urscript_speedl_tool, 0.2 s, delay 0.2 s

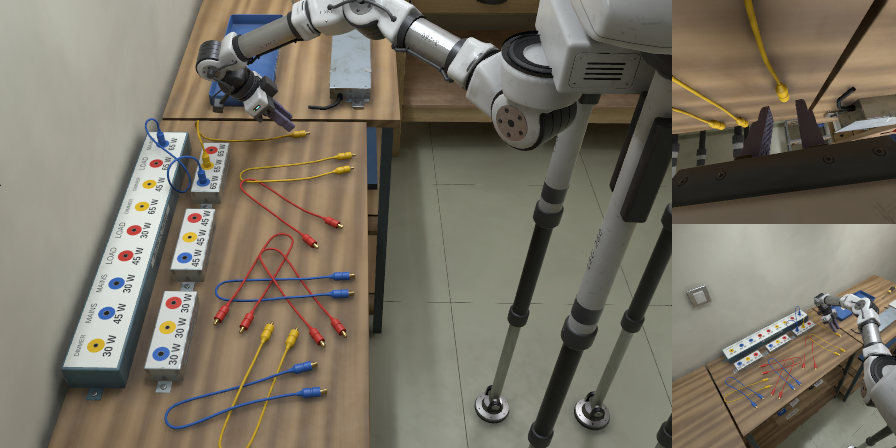R -117 935 1327, 63 76 13, -21 0 98, 28. Base. Camera 1804, -1 69 73, 100 1 0

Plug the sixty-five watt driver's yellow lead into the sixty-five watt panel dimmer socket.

speedl(in_tool([0.024, 0.002, 0.060, 0.00, 0.00, 0.00]), a=5)
rq_move(189)
set_base([0.000, 0.000, 0.00])
